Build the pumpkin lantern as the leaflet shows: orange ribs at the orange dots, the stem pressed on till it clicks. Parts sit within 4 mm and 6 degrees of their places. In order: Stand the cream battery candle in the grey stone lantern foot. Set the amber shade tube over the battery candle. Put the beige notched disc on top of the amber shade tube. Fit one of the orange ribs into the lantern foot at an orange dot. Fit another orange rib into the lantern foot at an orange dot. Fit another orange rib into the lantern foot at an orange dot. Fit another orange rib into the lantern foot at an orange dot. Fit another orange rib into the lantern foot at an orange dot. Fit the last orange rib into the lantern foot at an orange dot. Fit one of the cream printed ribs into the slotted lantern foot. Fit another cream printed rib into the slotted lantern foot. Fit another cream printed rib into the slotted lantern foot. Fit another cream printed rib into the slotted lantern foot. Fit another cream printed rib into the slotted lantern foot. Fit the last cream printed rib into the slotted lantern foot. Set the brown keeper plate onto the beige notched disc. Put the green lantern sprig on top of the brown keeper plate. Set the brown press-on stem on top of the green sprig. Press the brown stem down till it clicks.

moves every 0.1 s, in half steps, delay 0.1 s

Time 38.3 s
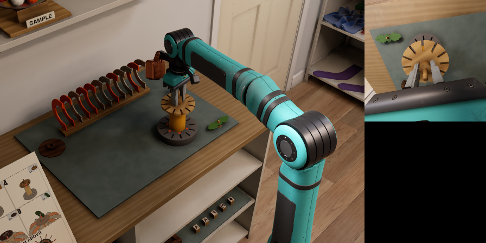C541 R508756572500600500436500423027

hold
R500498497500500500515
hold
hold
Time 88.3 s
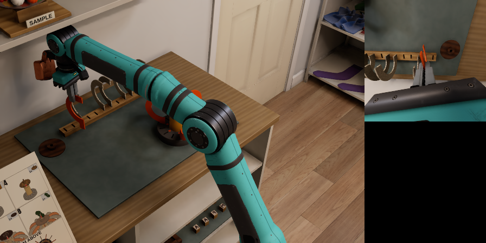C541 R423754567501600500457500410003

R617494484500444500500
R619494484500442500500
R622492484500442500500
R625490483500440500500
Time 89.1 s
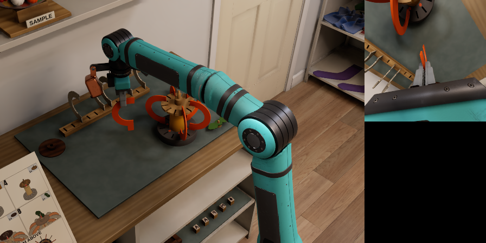C541 R467752562500600501529500404003

R607496487501448498500
R594498488501456498500
R578502489501464498500
R563504491500470500500
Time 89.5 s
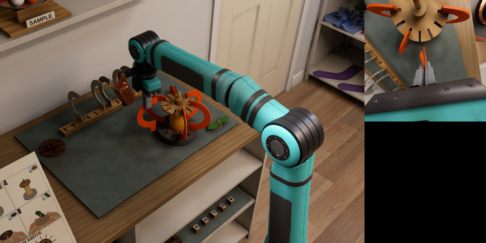C541 R485752559501600501558500418003

R548504493500478500500
R532500495500484500500
R517498496
hold
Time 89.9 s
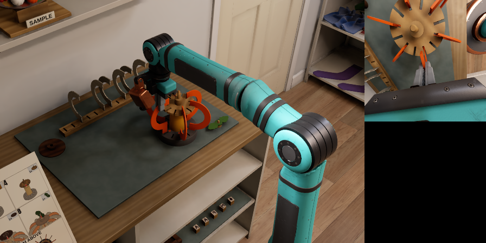C541 R493753558501600501568500427003

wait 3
R501498499
hold
R499498499
hold
hold
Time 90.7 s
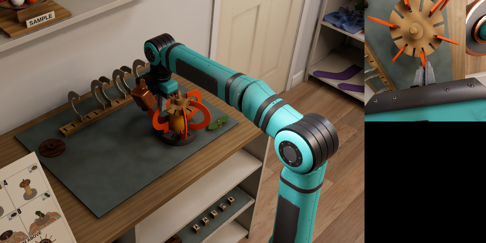C541 R493753558501600501569500427003

R501498499
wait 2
R503500500499500499500
R501502501
R501506501
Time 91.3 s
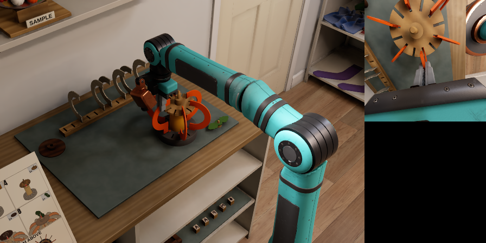C541 R493753559501600500569499427003

R501508501
R501512499
R501516499
R501516499
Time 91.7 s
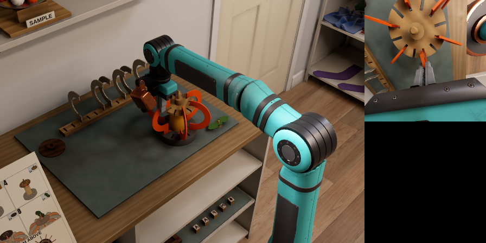C541 R493756559501600500569499427003

R501512499
R501506499
hold
hold
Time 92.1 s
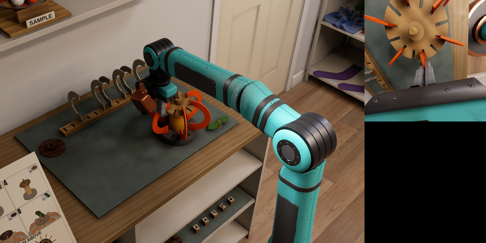C541 R493758559502600500569499427003

R501500499
R501502499
hold
hold
hold
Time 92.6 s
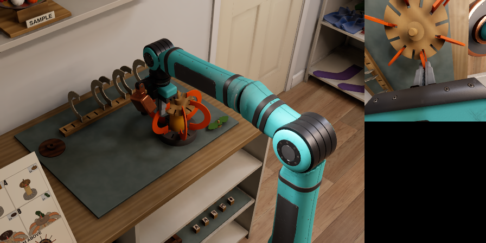C541 R493758559502600500569499427003

R501494499
R501492499
R501490499
hold
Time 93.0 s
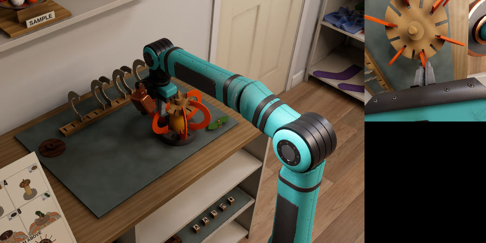C541 R493757559502600500569499427003

hold
hold
R505498494503496503500
R508498491506494505500
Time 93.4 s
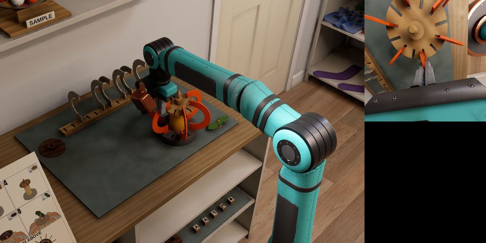C541 R493757559501600501569500428003

R508500491507494507500
R504502496
R501504499
hold
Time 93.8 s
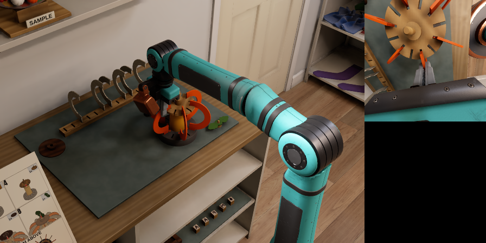C541 R494757558498600504571504429003

R501502499
hold
hold
hold
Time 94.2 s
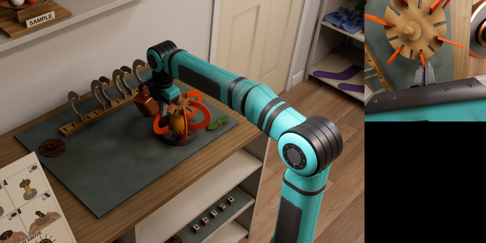C541 R494758558498600504571504429003

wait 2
R501502499
hold
R499504501497504497500
R496504504494506494500
R496502504
hold
R501498499500502500500
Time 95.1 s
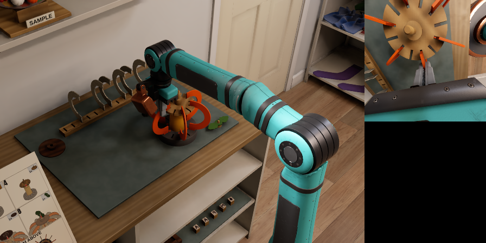C541 R493759559501600501569500427003

R501498499500502500515
hold
hold
hold
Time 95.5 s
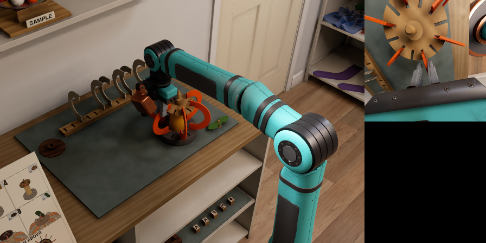C541 R493759559501600501568500427018

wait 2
R501482499
R501468499500502500500
R499458501499508501500
R496458507499516501500
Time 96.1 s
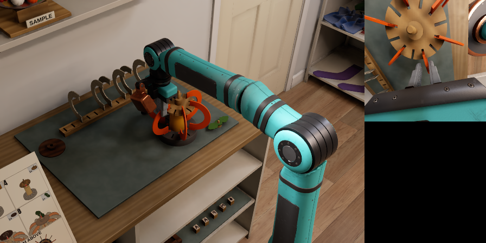C541 R493755559501600501568500426018

R487464521497530503500
R476468537497542503500
R463480558496556505500
R454490577498568506500
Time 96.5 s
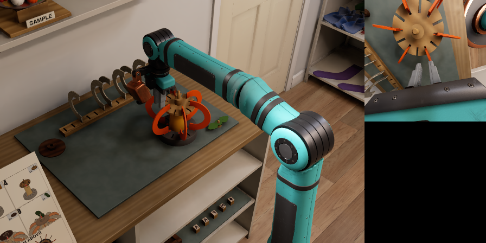C541 R490749563499600499552500414018

R449498586499574506500
R448502591500576504500
R449508594501574504500
R452512600501574504500
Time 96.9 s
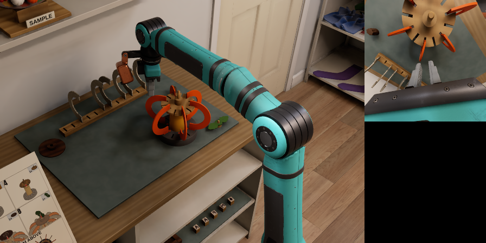C541 R481749579496600499508500400018

R456516604502570506500
R458516609502566506500
R460516611503562506500
R461512609504556505500
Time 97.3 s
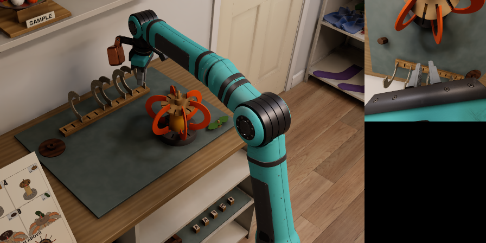C541 R472752598493600502465499406018

R457504603503550503500
R453498593503542501500
R449502575499532498500
R454514556498524497500
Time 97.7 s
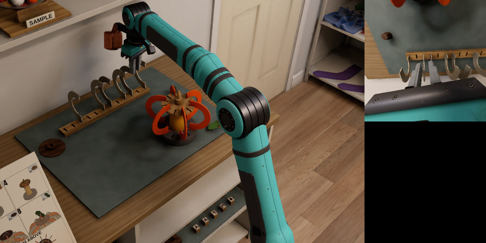C541 R464753617493600505438500421018

R462528539496516495500
R471536527496512495500
R479534519497508497500
R487526512
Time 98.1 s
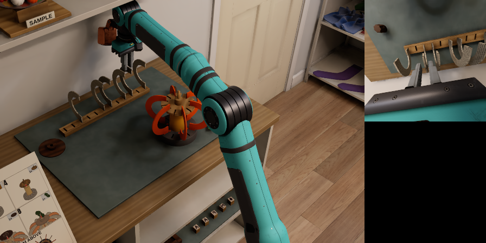C541 R457759624496600503430499428018

R494512506
R499504501500500500482
R501500499
hold
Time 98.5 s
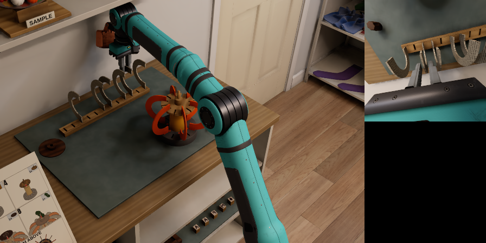C541 R456762626497600502429500429006

hold
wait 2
R504492496501500501500
R506486494504500504500
R506470494
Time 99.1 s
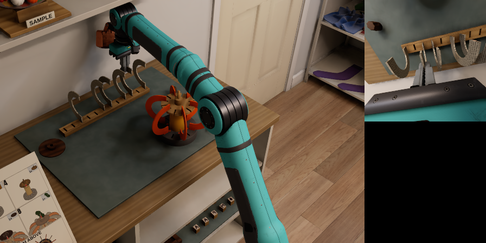C541 R456761625496600503429500429003

R506458494501502501500
R513458493500506500500
R529468489499514499500
R557482481499528499500
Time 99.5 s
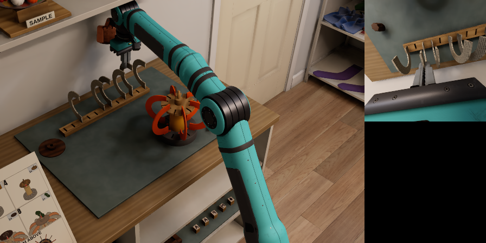C541 R458755625495600504428500431003

R580494472499540499500
R601502467499550499500
R612504465498556499500
R619504467499560497500
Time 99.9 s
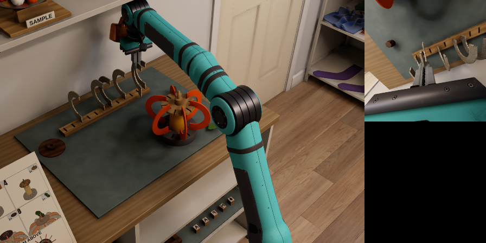C541 R472755620497600504413499451003

R622502469501560498500
R622502469501562498500
R624502468502562499500
R621502466502562498500
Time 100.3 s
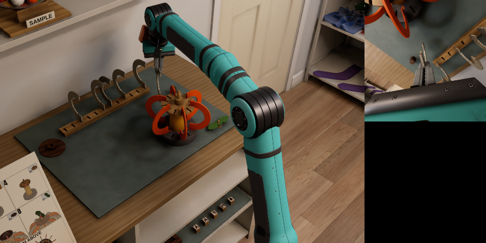C541 R494756615499600505401500488003

R620500465504560498500
R620498463504562498500
R621498462506562497500
R618498458507564496500
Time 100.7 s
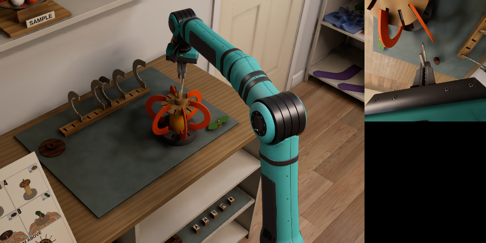C541 R516756609502600507404500527003

R611496454509564495500
R588492446507562495500
R561488440503558496500
R522482428497560499500
